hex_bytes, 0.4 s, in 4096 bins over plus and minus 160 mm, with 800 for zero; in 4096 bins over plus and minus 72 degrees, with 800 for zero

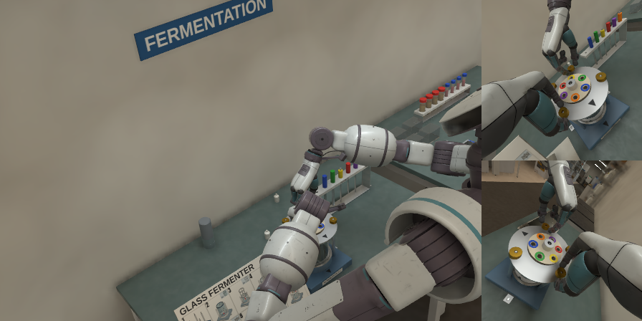R 95 1167 1420, -2 100 0, -74 -1 -67, 15, tips 21 33 153, 24 83 155, 9 54 90. L 71 1164 1252, 0 100 1, 37 1 -93, 15, tips 21 -33 153, 23 -84 154, 9 -53 88. Base. Camera 1378, -7 55 83, 99 12 0

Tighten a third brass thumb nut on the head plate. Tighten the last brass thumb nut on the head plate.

7FE7FF81C804800889FFF81B89F7DB8097787DA8007FE7F07FC7F981B8007FF88BEB48057DD80180383F8018007F4817800800800
